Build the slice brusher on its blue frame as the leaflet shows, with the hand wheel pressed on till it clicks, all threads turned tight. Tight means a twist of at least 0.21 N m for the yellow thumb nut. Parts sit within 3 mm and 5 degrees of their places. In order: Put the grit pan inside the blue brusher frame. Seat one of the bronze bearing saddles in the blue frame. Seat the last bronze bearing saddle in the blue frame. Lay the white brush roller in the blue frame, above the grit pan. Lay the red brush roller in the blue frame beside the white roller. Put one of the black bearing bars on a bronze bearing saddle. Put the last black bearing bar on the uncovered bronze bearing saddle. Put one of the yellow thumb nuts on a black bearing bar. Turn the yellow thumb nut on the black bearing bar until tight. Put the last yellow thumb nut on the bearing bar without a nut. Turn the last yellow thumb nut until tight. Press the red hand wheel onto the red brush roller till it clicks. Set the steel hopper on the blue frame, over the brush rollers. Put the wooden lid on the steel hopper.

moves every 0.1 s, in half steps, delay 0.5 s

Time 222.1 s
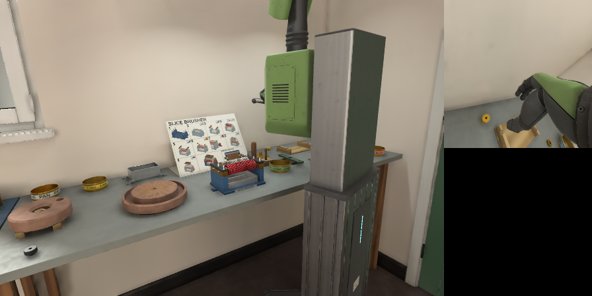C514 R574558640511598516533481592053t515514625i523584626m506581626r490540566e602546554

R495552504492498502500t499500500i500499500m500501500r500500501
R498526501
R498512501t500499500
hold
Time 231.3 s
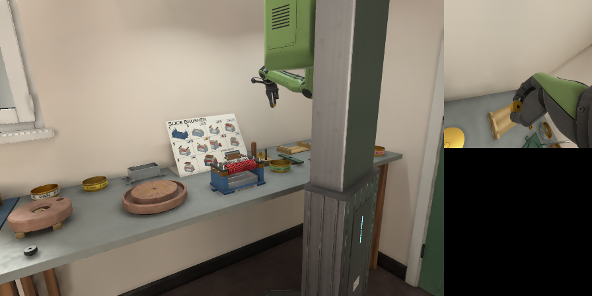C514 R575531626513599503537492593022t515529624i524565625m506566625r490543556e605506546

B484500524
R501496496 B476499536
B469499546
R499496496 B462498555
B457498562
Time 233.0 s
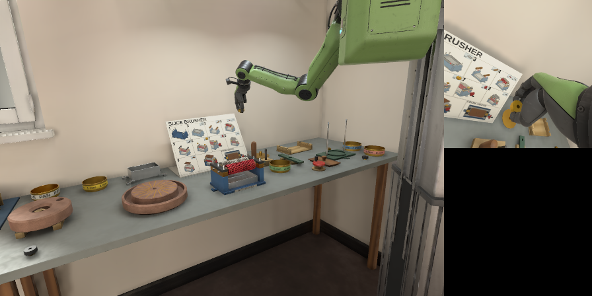C514 R521530569509599510478492597022t515529624i524565625m506566625r490543556e591506520

R498502501 B471498541
B478499530
B486499520
R499502502 B494499510
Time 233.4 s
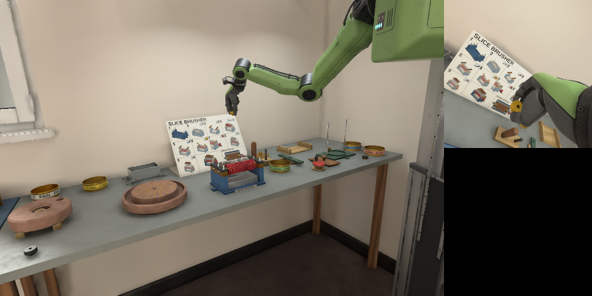C514 R513530548507599512462492592022t515529624i524565625m506566625r490543556e590506513

Rt501521494i498488497
hold
hold
hold
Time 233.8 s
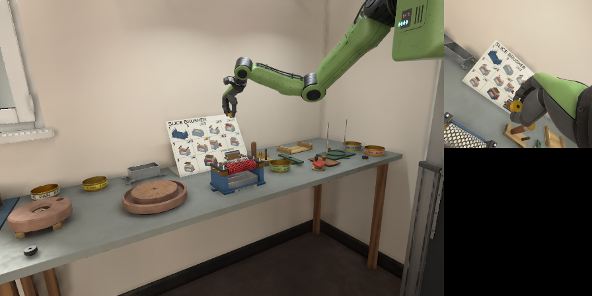C514 R511530533506599512452492587022t515529624i524565625m506566625r490543556e591506507

hold
hold
Rt503522493
R500500500500500500500
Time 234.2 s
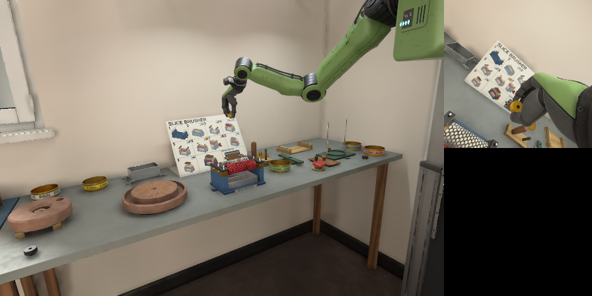C514 R510531533506599513451492587022t514529624i524565625m506566625r490543556e591506506

hold
hold
R511528495498502501500 B500500500
R524558489496506501500
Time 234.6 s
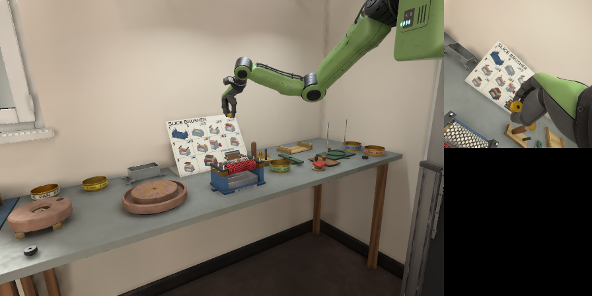C514 R510531532506599513451492587022t514528624i524565625m506566625r490543556e591506506

R537584484494508502500
R545594484492510502500
R555598481492510502500
R559596482492510502500
R559588482492510500500
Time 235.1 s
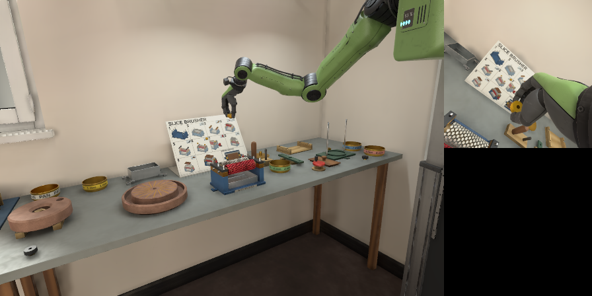C514 R511534532506599512452492587022t514529624i524565625m506566625r490543556e594508506

R556578485492510500500t504522493i498489496
R544558488494508500500
R533540491496506501500
R519522493
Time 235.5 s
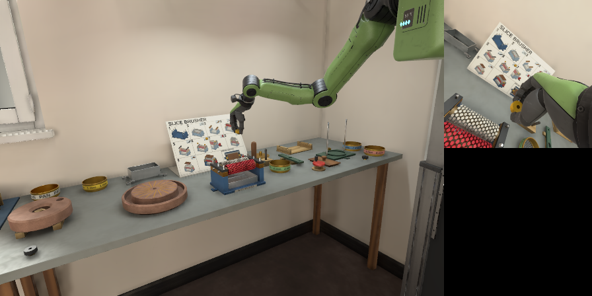C514 R519551529505600507457496590022t514529624i524565625m506566625r490543556e602512505

R507510496
hold
R500500500
hold
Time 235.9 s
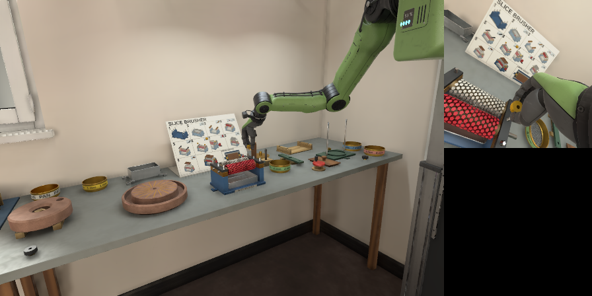C514 R531567525505600502463500593022t515528624i523565625m506566624r490543556e613516503

hold
hold
hold
R500502500499504496500
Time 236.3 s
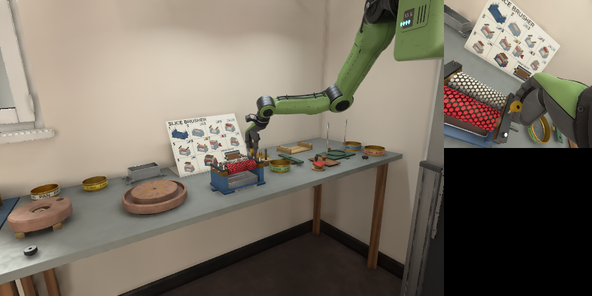C514 R533570524504600501465501593022t515528624i523565625m506566624r490543556e615517503

R502504499498506494500
R502508499
R500508500500500500500
R500510500500496500500
R500510500500496500500
R500510500500496500500
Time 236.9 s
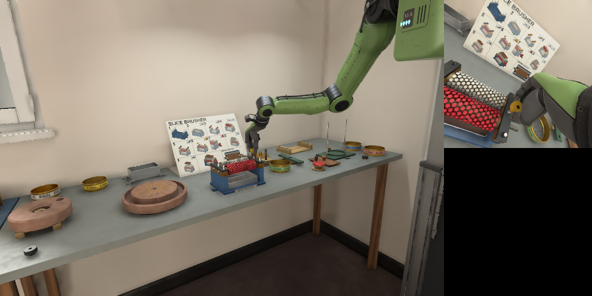C514 R534571524507600500467502594022t515528624i523565625m506566624r490543556e614517502

R500510500500496500500
R500510500500496500500
R500510500
R502514499500498500500t501522493m500491497
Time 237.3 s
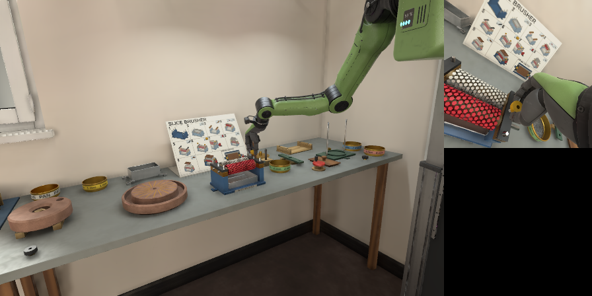C514 R534572524507600500466503594022t515528624i523565625m506566624r490543556e614517502

R500512500500496500500
hold
R502504499
hold
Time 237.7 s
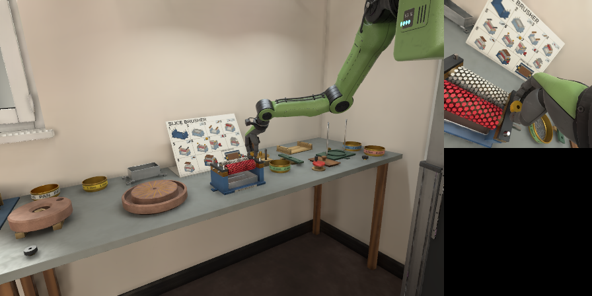C514 R533574525507600500463503593022t516528624i523565625m506566624r490543556e614518502

hold
Rt501521493i499490497m500492497
R502504501498506501500t500519494
R504500501493538506500i499491497m500493497
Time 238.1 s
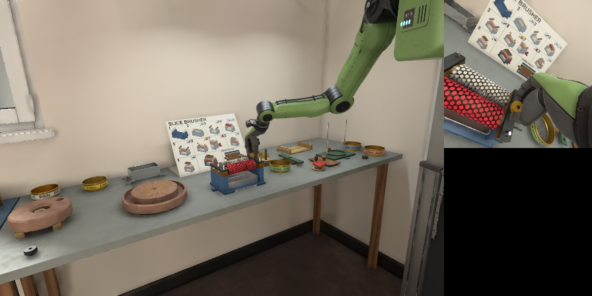C514 R533576525507600499461503592022t516528624i523565625m506566625r490543556e614518501

R506496500489574511500t500518495i499491498
R506496500490594509500
R504496501492600502500t501517495i499491498m500493498
R502496499495600497500
R501496498498598494500i498492498
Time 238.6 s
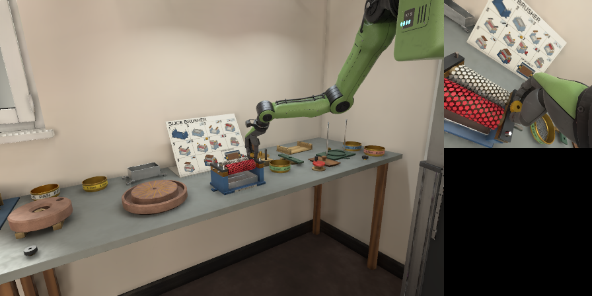C514 R533576525506600499465503594022t515528624i523565625m506566624r490543556e614518501

R499498498502596493500
R499498496508592492500
R497496497508580492500
R497498497508566492500
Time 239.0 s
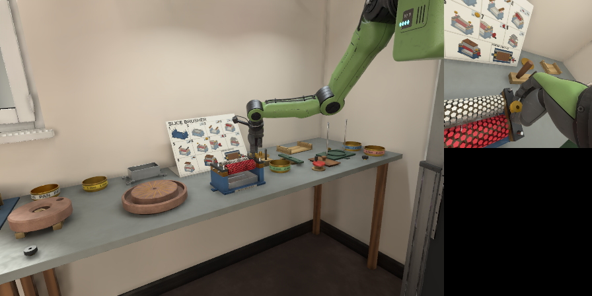C514 R534575525497600491529510595022t514528625i524565625m506566624r490543556e604518497

R496498499506556492500
R498498499505542495500t504516495
R499498498501522498500
hold
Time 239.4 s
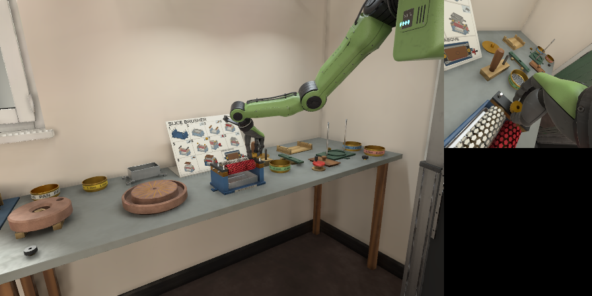C514 R533575525497600497582504557022t514528625i523565625m506566625r490543556e586513492

hold
hold
R499498498500498500500t502508498i499495498m500496498
R499498498500496500500t500501500i501500500m500499500
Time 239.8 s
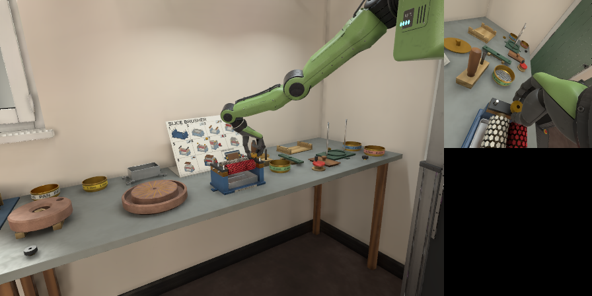C514 R533575525502600501597498524022t513529624i523565625m506567625r490543556e570502489

R501498498500492500500t500499500i500501500m500501500
R502498499501488502500t500497500i500502500m500503500
R502498499497468505500t500497500i499503500m500503500
R502498501494448508500
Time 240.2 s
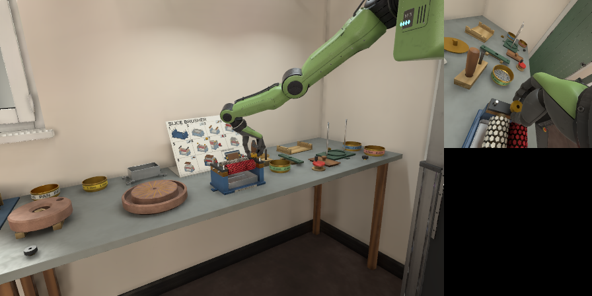C514 R533575525502600500597498524022t514529624i523566626m506567625r490543556e568500489

R504500501492438508500m500500499
R504500501492426508500t500499500m500499500r500499501
R502500499492406508500r500499505
R502500499496392507500t501499500r500497506
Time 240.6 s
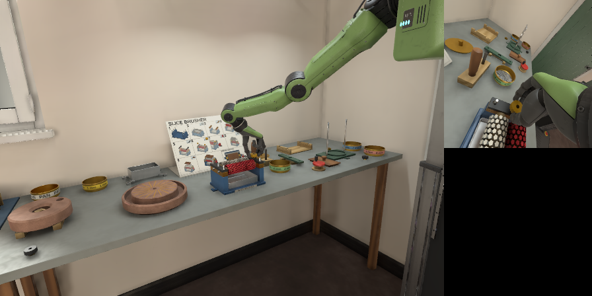C514 R533575525501600501595499531028t514526624i524568626m506570625r490543556e571503489

R499500498502386506500r500498506
R499500498507386502500r500499505
R501500496513386501500
R500500494519386501500r500500502
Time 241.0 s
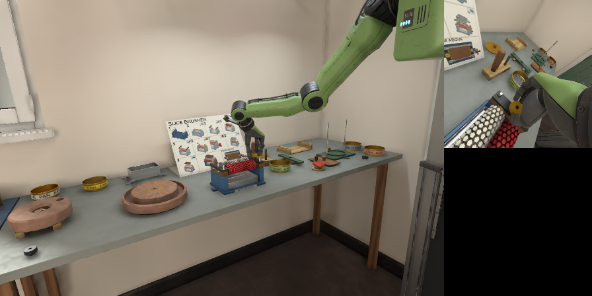C514 R534575525496600494569507572030t514525624i523570626m506570625r490542557e587513492

R500502494526386503500r500500501
R503502495522410504500
R503502497511454503500
hold
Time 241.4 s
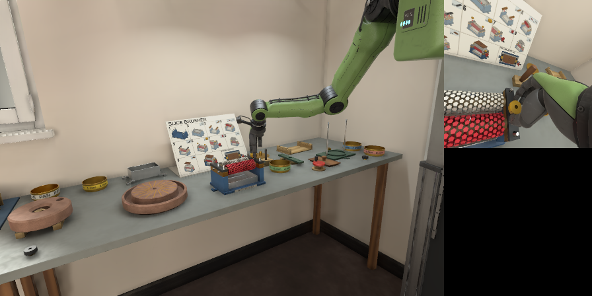C514 R534575525499600494496506600031t515524624i523570626m506570625r490540564e608518499

Ri500498499
hold
Rt500505500i500494500m500495500
R500498500500500500500i500501500
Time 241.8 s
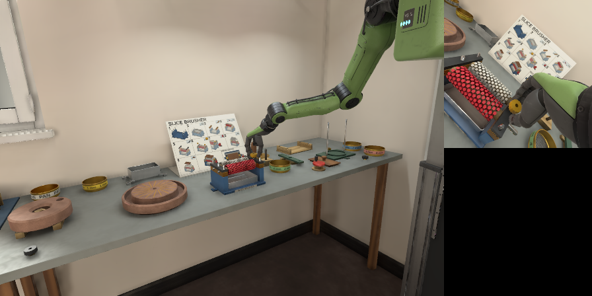C514 R535575524497600509431492572032t515524624i523571626m506570625r490540566e626514507

Rt500505500i500501500m500494500
Rt500504500m500500499
R501500498t500503499i500496500m500497499
Rt501509497i500493499m500494497r500500498
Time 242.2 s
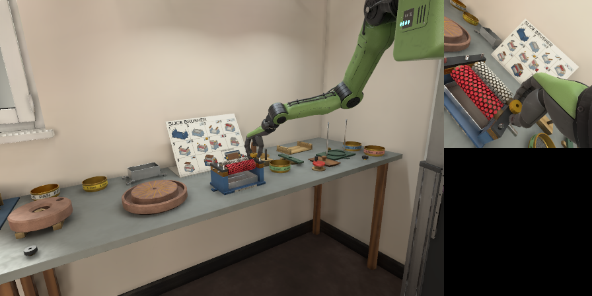C514 R535575524497600509431492572029t515525624i524570625m506569626r490540566e626514507

Rt501515495i499490498m500490496r500500497
Rt501513496
R498500501494524500500t501511497i499493498m500492497r500500497
R497500503481570497500t501509498i499494499m500493498r500500497
R495500504474604497500
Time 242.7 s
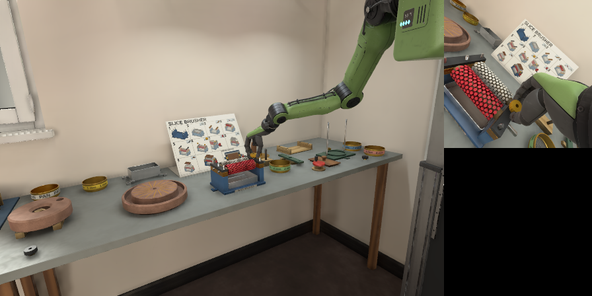C514 R535575524497600509431492572024t515529624i524570626m506568626r490540566e626514507

R495500504476616496500t501511497i499495499r500500497
R497500503482616496500t502513496
R498500501489618497500t503516495i499495498r500501497
R498500501497618497500t504518495i499495499m500493498
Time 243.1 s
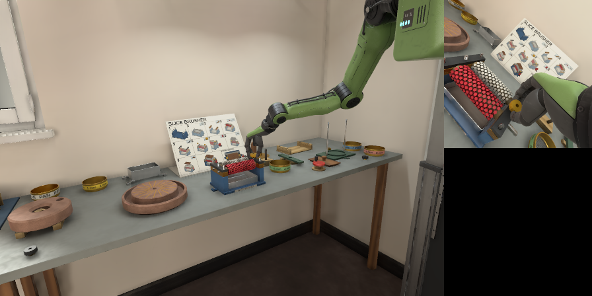C514 R534575525498600505440494580022t515530624i524568625m506566625r490540562e622516505

R496500499502618493500
R496500499508604492500r500501499
R496500499508582492500t503517495i499494499
R494500502508564492500
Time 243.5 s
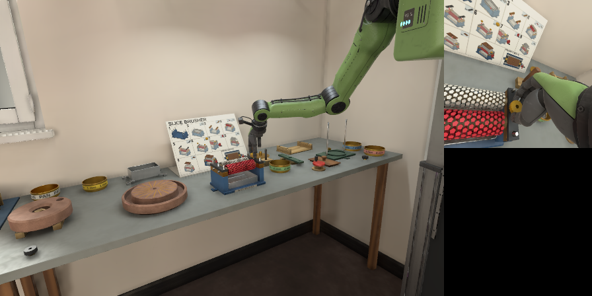C514 R534575525498600492507508599022t514528624i524566625m506565625r490540559e607518498

R495502504506556492500
R497500503505546495500
R499500502503526497500
R499500502502510499500t504514496r500501499
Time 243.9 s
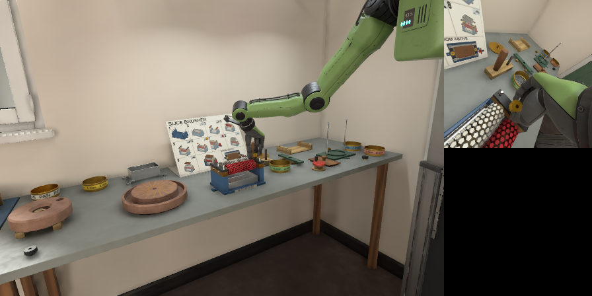C514 R533575524496600495577506564022t514529624i524567625m506566625r490542557e586513492

Ri499493498
Rt504515495i499492498m500491497
Rt502510497i499495498m500495498
R499500502500496500500t500502500i500499500m500499500
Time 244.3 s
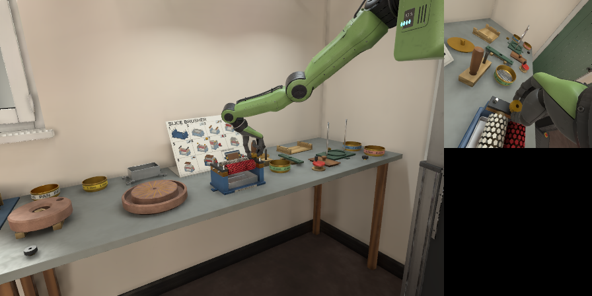C514 R533575524501600500596499528022t514530624i524567626m506566625r490542556e570502489

R499500502501494502500t500499500i500501500m500501500
R501500502501492502500t500498500i500503500m500502500
R501502502499482502500t500497500i500503500m500503500
R501502502495462505500
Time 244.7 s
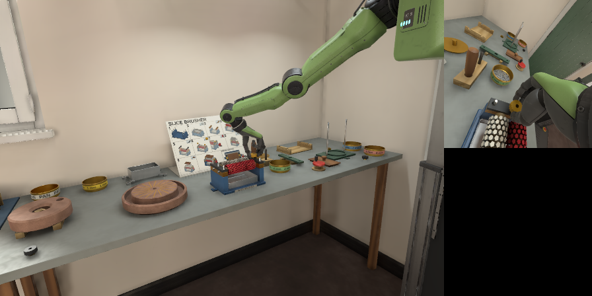C514 R533575524502600501597498523022t515530624i524567625m506566625r490543555e568500489

R502500501492446508500i499500500m500502500
R504500501492438508500i500499500
R505500503492422508500t500498500m500500499r500498504
R502500501492402508500t501498500m500499500r500497506
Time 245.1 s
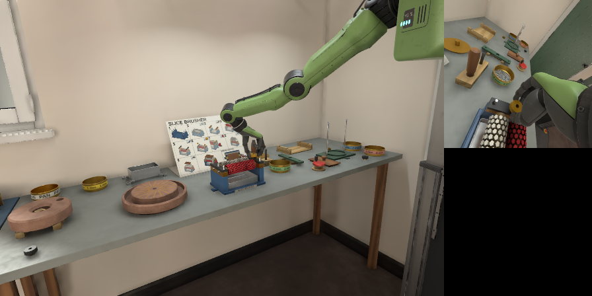C514 R533575524501600501596499526026t514528624i524569626m506568626r490543555e570502489

R502500499496390507500r500497507
R499500498502386506500r500499505
R499500496509386504500r500500504
R499500496515386502500
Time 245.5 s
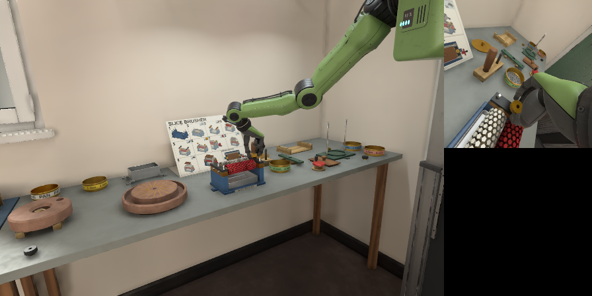C514 R533575525497600496582505557030t514526624i523571626m506571626r490543555e583512491

R500500494521386501500r500500502
R502502493526388503500
R503502495520418505500
R501502498511462503500
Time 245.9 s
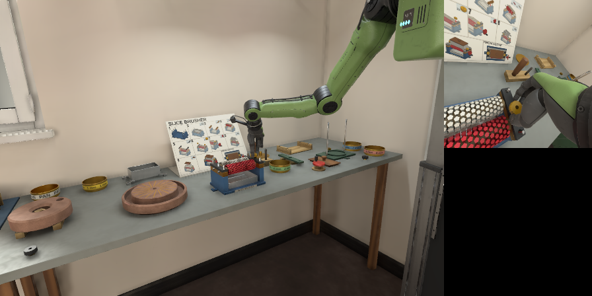C514 R534575525498600491522509597031t515524624i524570626m506570626r490540563e604518497

R498500499502492501500
hold
hold
hold
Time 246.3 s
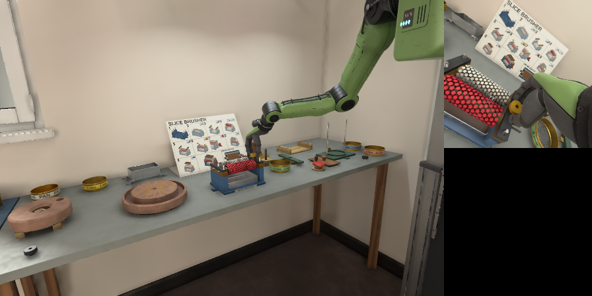C514 R534575524499600504444496583031t515524624i524570626m506570626r490540565e622516505

R502500501
R502502501
hold
hold
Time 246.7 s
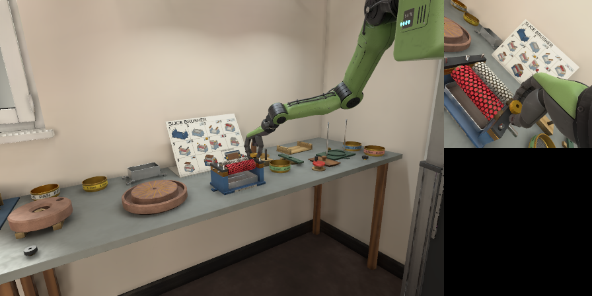C514 R534575524497600509431491572031t515524624i524570626m506570626r490540566e626514507

hold
Rt500505500i500494500m500494500
hold
Ri500497500m500494500
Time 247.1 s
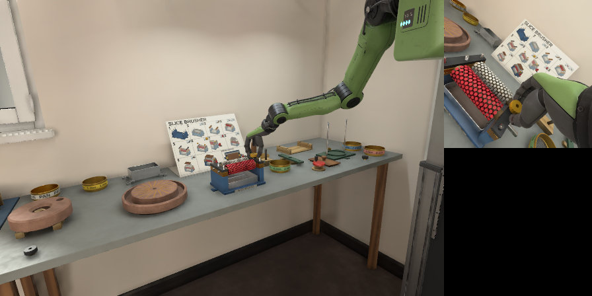C514 R534576525497600509431491572031t515524624i524570626m506570626r490540566e626514507

Ri499500499m500499499
Rt500505499i499495499m500496498
Rt501512497i499491498m500493497r500501498
Rt502517495i499488497m500490496r500500497
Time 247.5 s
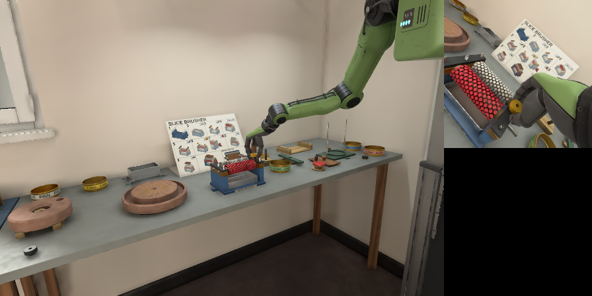C514 R534576525497600509431491572025t515527624i524568626m506567626r490540566e626514507

Rr500500497
R502498499496514499500r500500497
R500498500485556498500r500500497
R498498501476594496500t501515495r500500497
R498498501476614496500
R498498501481618497500t502516495m500492497r500501497
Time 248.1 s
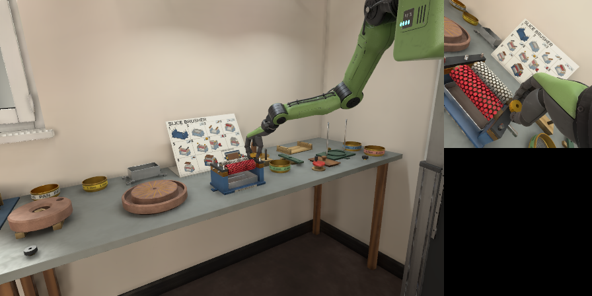C514 R534576525497600509431492572022t515529624i525566626m506565625r490540563e626514507

R500498500487618497500
R499498498495618495500i498492498m500493498r500501498
R498498499500618494500
R495498497506610492500t503518494r500501499
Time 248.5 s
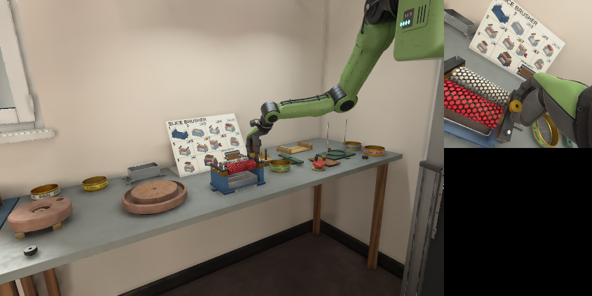C514 R534576525499600498469502595022t515529624i525566625m506565625r490540560e619517503

R495498497508588492500
R495498497508568492500
R494498502506558492500
R494498502504552493500
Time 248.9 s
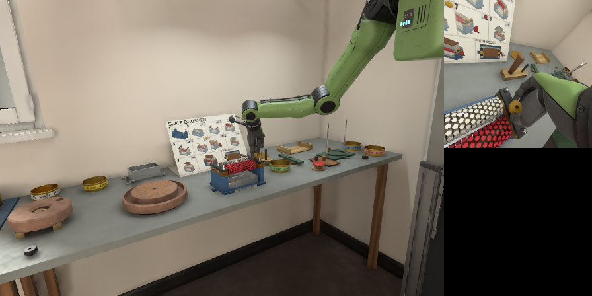C514 R534576525496600492551509586022t514527624i524565625m507564624r490541557e599517495

R496498501503532497500
R498498501502512499500
R499498502
hold
